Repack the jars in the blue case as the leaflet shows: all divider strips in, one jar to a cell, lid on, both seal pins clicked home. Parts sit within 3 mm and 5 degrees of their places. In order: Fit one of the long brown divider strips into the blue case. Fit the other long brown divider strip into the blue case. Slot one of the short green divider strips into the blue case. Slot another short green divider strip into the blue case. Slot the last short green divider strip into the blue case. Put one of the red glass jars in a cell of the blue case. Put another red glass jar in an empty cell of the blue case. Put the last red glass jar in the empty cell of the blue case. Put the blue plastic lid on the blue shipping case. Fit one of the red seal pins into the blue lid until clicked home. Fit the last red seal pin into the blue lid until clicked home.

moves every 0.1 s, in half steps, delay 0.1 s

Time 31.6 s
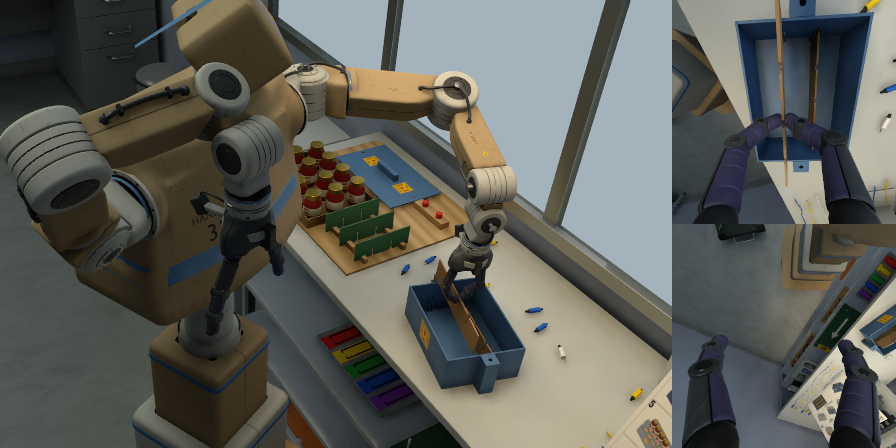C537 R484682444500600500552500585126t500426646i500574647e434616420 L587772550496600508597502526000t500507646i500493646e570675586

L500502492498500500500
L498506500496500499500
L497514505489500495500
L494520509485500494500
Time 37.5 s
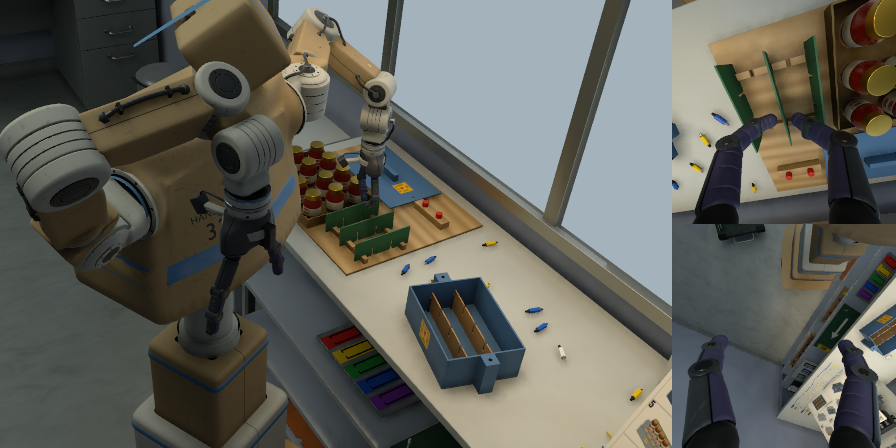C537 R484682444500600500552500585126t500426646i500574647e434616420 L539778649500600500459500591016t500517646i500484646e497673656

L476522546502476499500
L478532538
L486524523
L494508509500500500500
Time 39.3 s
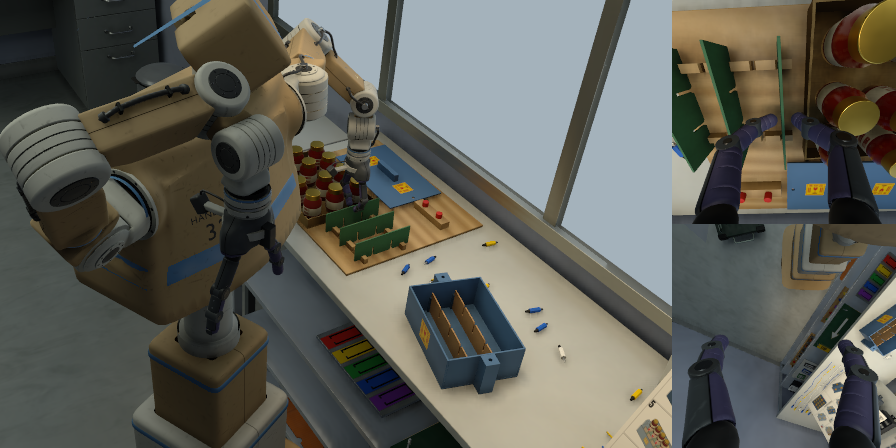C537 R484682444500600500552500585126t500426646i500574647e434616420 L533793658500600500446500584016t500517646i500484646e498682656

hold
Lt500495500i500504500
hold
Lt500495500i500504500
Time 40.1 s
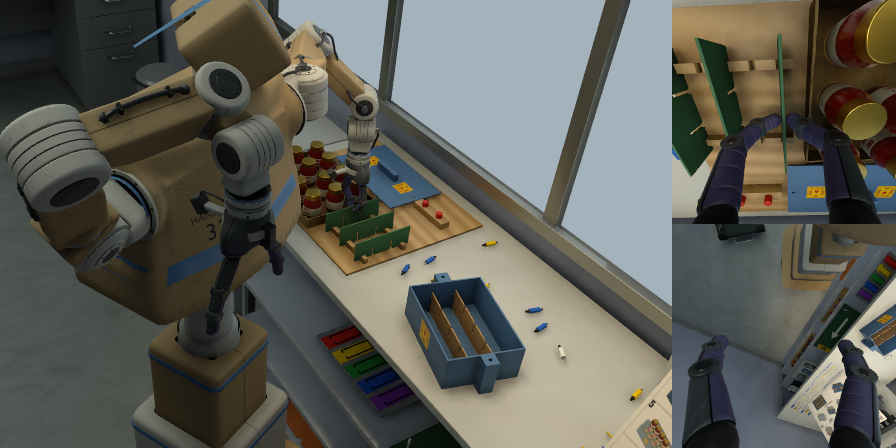C537 R484682444500600500552500585126t500426646i500574647e434616420 L534793658500600500446500584003t500509646i500490646e497682656

Lt500498499i500503499
Lt500494497i500509496
Lt500491495i500514493
Lt500489494i500515492
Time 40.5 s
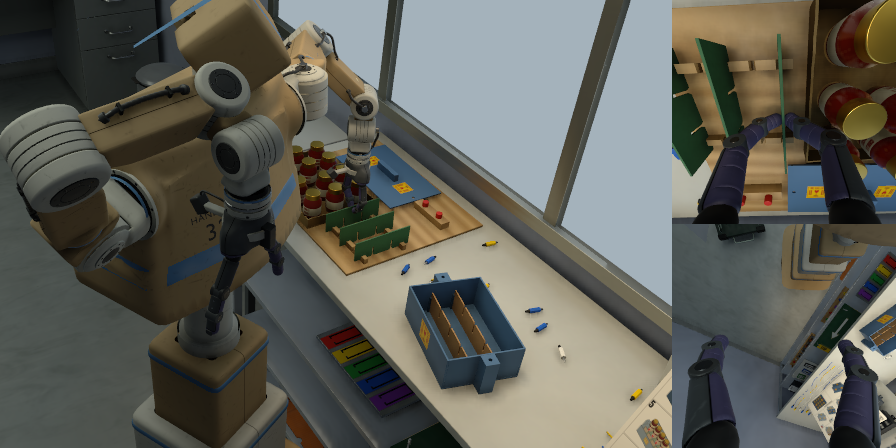C537 R484682444500600500552500585126t500426646i500574647e434616420 L533793658500600500446500584000t500507646i500491647e497682656

Lt500489495i500516493
hold
hold
L498464500
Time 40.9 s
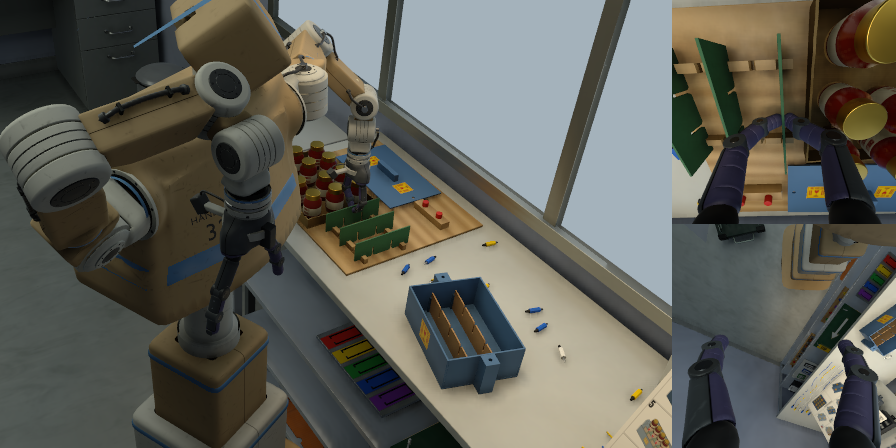C537 R484682444500600500552500585126t500426646i500574647e434616420 L534793658500600500446500584000t500506646i500492646e497682656

L499430498
L502408490
L510402478e480450499
L526420453500504500500e504466499
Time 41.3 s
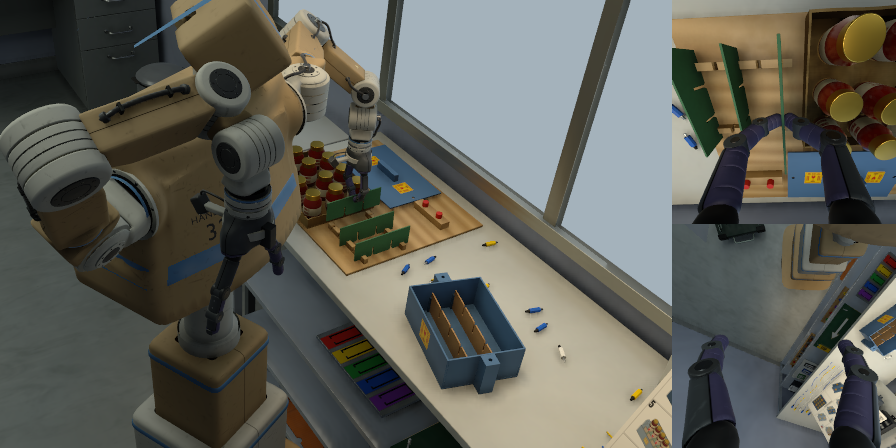C537 R484682444500600500552500585126t500426646i500574647e434616420 L534779657500600500446500584000t500506646i500492646e493672656

L540446428500508502500e533488500
L553472412499510504500
L555488409497510503500
L556494405497510503500
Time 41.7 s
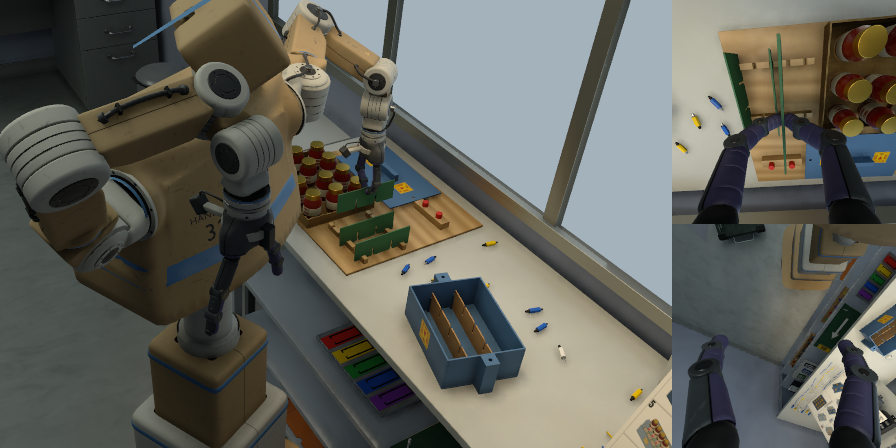C537 R484682444500600500552500585126t500426646i500574647e434616420 L543770642499600500451499587000t500506646i500492646e504671656

L552496406498508501500
L552494406498508501500
L552494408498508501500
L552496408498508501500
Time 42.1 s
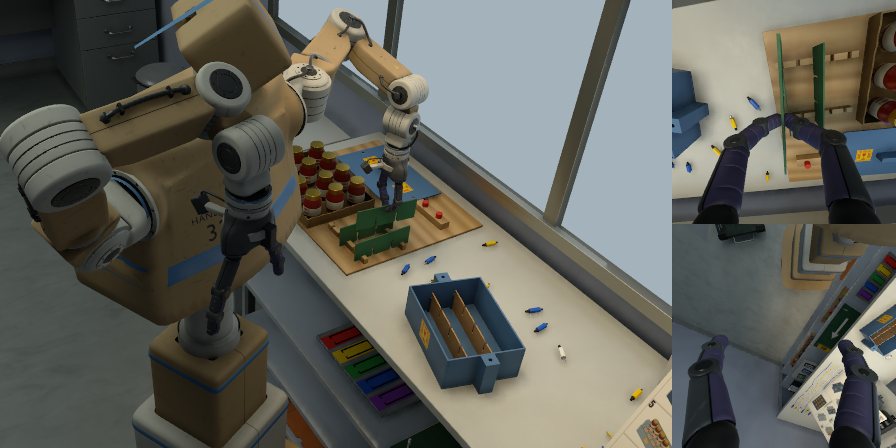C537 R484682444500600500552500585126t500426646i500574647e434616420 L555769623497600499456500590000t500506646i500492646e523673651

L554496408498510501500
L554496404498510501500
L554496404500508502500
L554496406500508502500e589506429
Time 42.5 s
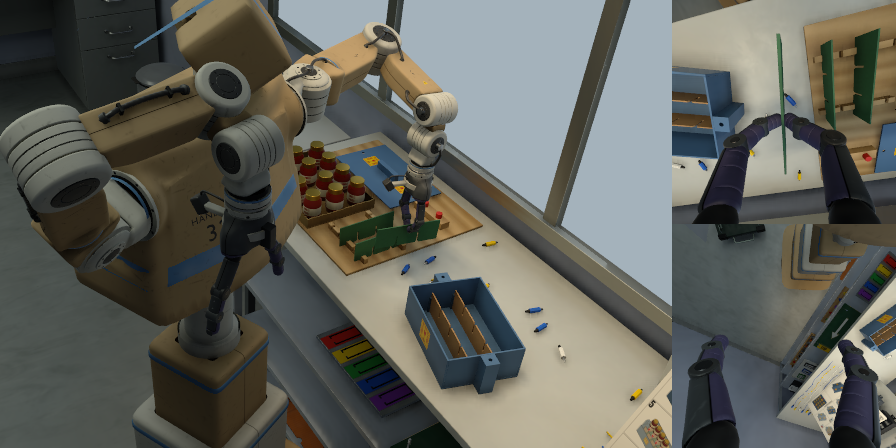C537 R484682444500600500552500585126t500426646i500574647e434616420 L565769606496600498462500592000t500506646i500492646e538676644

L554494408500508502500
L553494410498508500500
L549496409498510501500
L552496408500510502500
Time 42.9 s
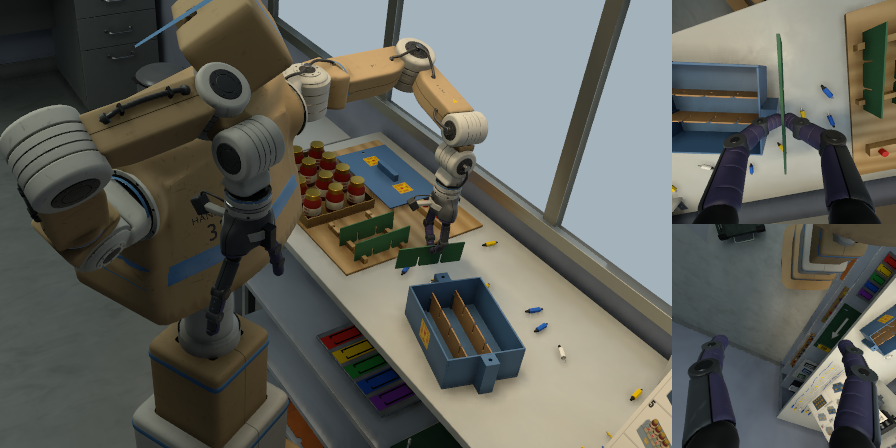C537 R484682444500600500552500585126t500426646i500574647e434616420 L579769584493600498468500595000t500506646i500492646e558677623

L548496413500508500500e552494406
L537496433500506500500e538492423
L526494453498504500500e524494446
L510496478
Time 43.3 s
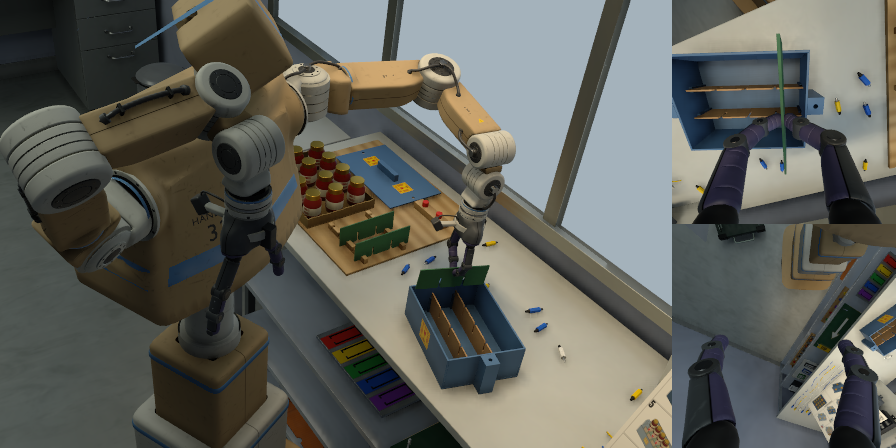C537 R484682444500600500552500585126t500426646i500574647e434616420 L588769569492600498473499596000t500506646i500492646e565677610

L502496492
L498498500500500498500
L498496500
L498498500
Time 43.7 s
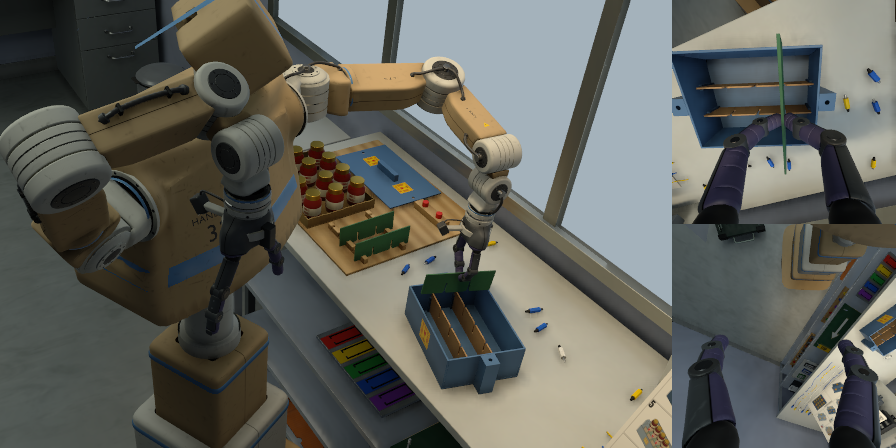C537 R484682444500600500552500585126t500426646i500574647e434616420 L590769566492600498473500596000t500506646i500492646e566676607

L498504501
L499514506498500500500
L499518504
L498518501i500516492
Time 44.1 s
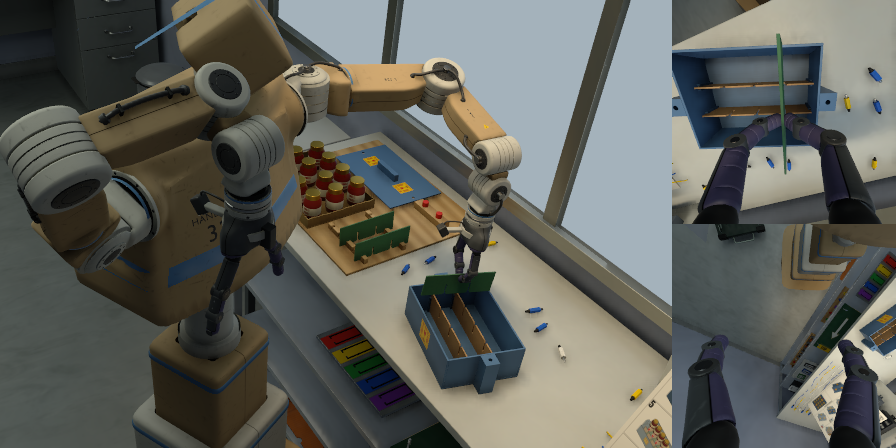C537 R484682444500600500552500585126t500426646i500574647e434616420 L590771567492600497473501596000t500506646i500492646e566678607

L502510500
L508504502
L504502501500500498500
L498504501501500496500
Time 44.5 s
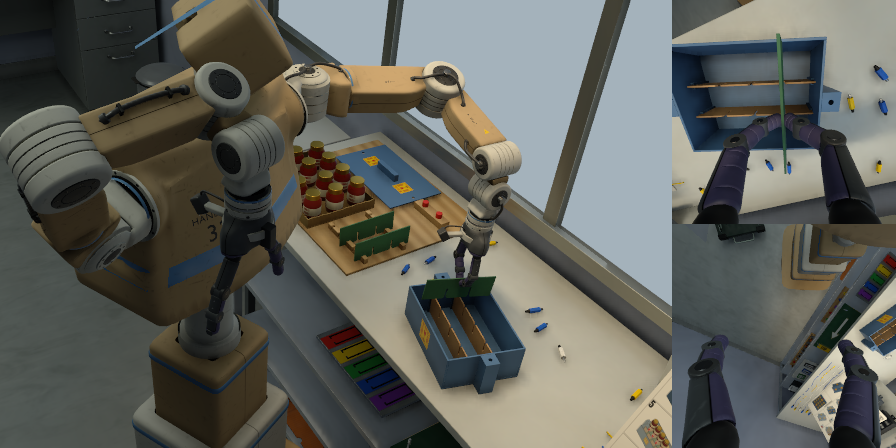C537 R484682444500600500552500585126t500426646i500574647e434616420 L591774567492600497474501596000t500506646i500492646e566679606

L492510500503500488500
L490516498504500484500
L490524498503500488500
L494532499
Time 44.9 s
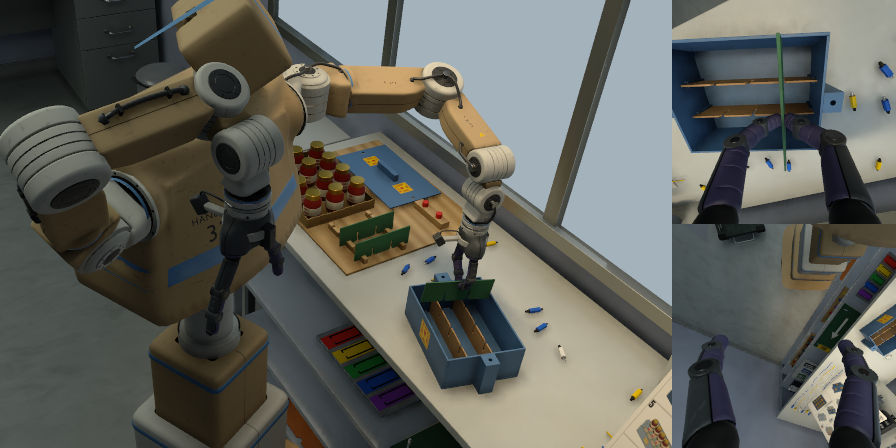C537 R484682444500600500552500585126t500426646i500574647e434616420 L590776567499600499474501596000t500506646i500492646e566680607

L496534499
L496532499
L496526501
L496524501
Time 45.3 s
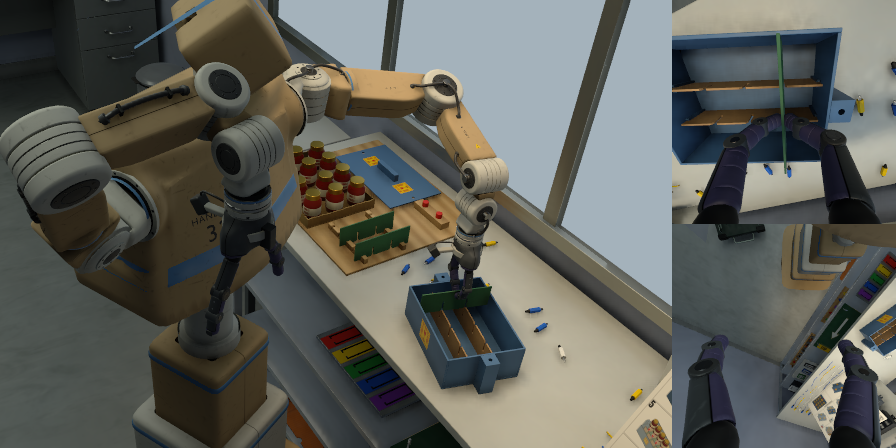C537 R484682444500600500552500585126t500426646i500574647e434616420 L590784567500600499474501596000t500506646i500492646e566685606

L496524499
L496528499
L498534500
L498538501
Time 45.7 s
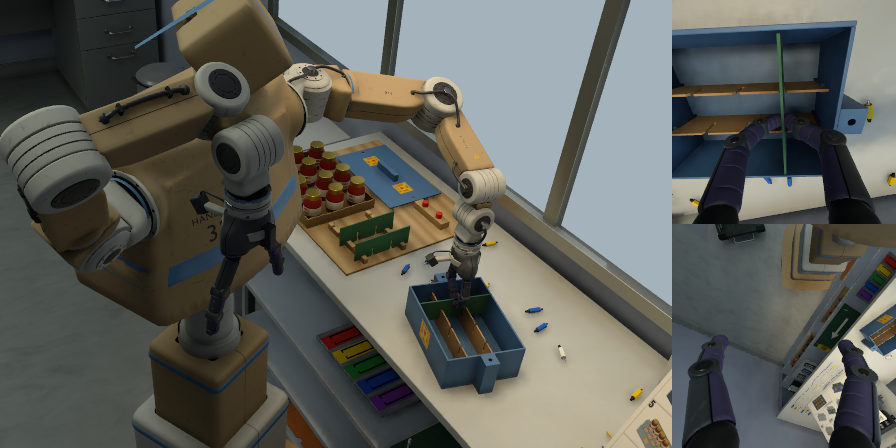C537 R484682444500600500552500585126t500426646i500574647e434616420 L589791567500600499474501596000t500506646i500492646e566688603

L496524501
L496508499
hold
hold
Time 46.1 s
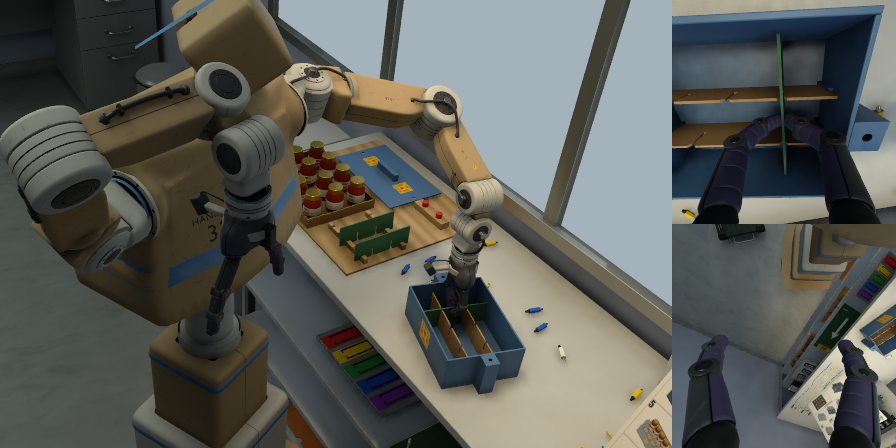C537 R484682444500600500552500585126t500426646i500574647e434616420 L589795567500600499474501596000t500506646i500492646e566690602

Lt500493497i500513494
Lt500498499i500504498
Lt500501500i500499500
Lt500503500i500497500
Lt500505500i500495500
Lt500508500i500494500
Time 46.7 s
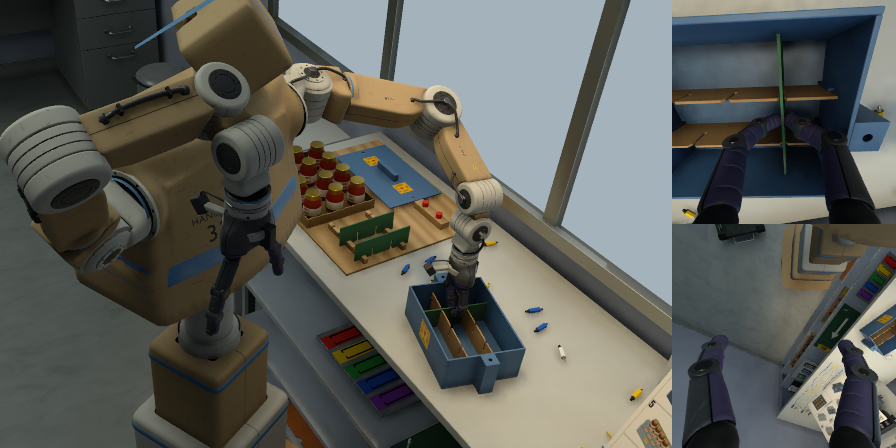C537 R484682444500600500552500585126t500426646i500574647e434616420 L589795567500600499474501596001t500508646i500490647e566690602

Lt500506500i500496500
Lt500503500
L498490500
L498462500
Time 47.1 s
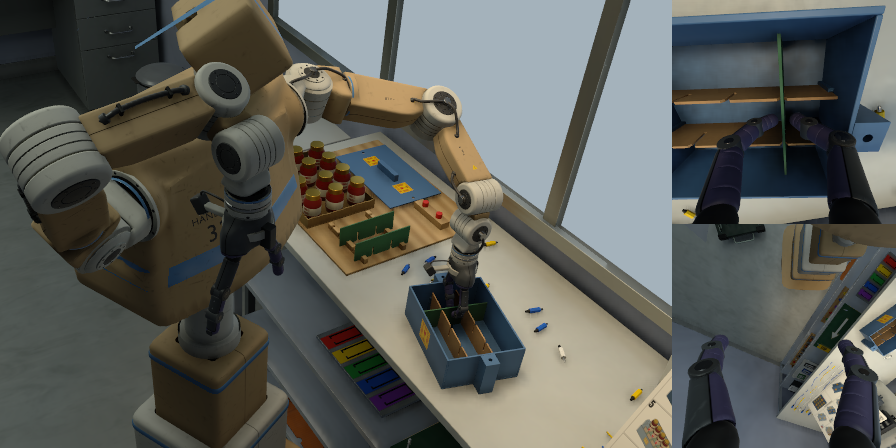C537 R484682444500600500552500585126t500426646i500574647e434616420 L589795567500600499474501596013t500515646i500485647e566690603

L495432503t500501500i500499500e502460519
L487416518e495454538
L474422537500498500500e487456552
L460448562500494502500t500501500i500499500
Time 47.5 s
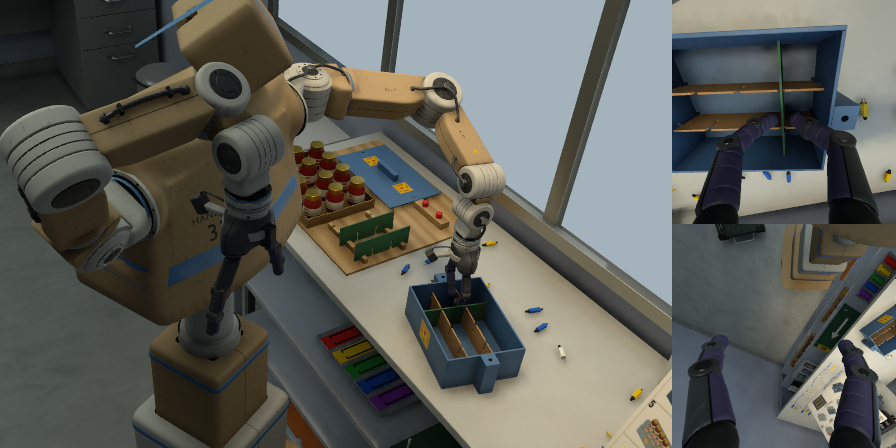C537 R484682444500600500552500585126t500426646i500574647e434616420 L588782569501600499473501596014t500516646i500485647e564681611

L449474582501488502500
L442490593502488500500
L440496594502490500500
L443498591500490502500
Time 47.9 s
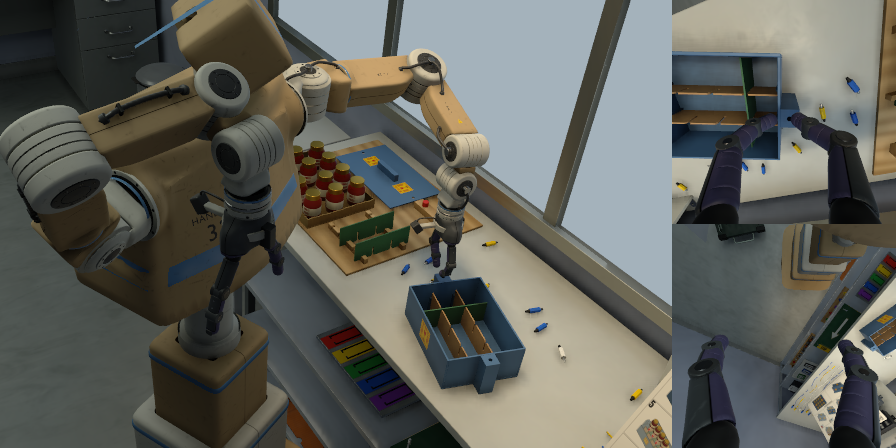C537 R484682444500600500552500585126t500426646i500574647e434616420 L578777586501600499467501594016t500516646i500484647e554679629

L442498593500488502500
L442496593502490500500
L440496592502490500500
L441498590500490500500
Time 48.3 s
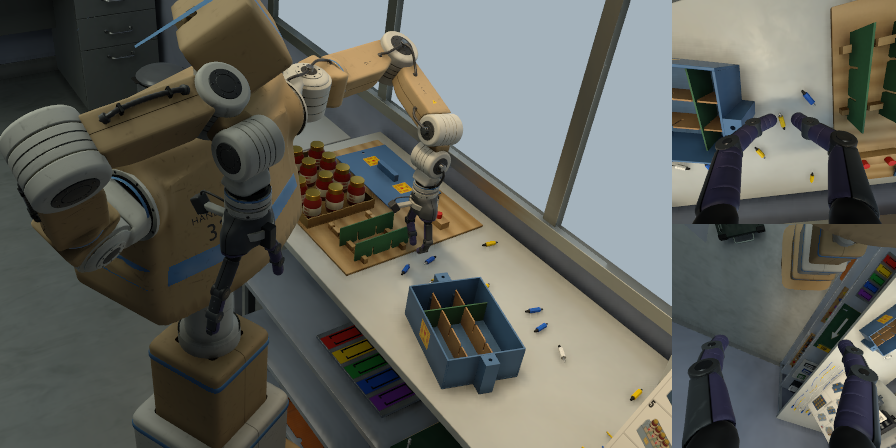C537 R484682444500600500552500585126t500426646i500574647e434616420 L568777604501600500460501592016t500517646i500484647e542677641

L440498592500490500500
L443496591502490500500e414486541
L442498595502488500500e411488536
L442504593500486500500e418488525
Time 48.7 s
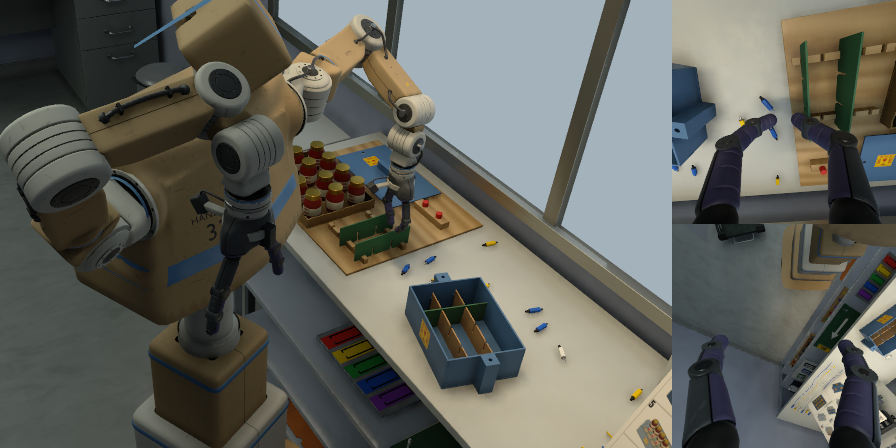C537 R484682444500600500552500585126t500426646i500574647e434616420 L554777625501600500453500588016t500517646i500484647e519673653

L445510589500488500500e432486516
L454524571502492500500e456496510
L471532544
L485524521
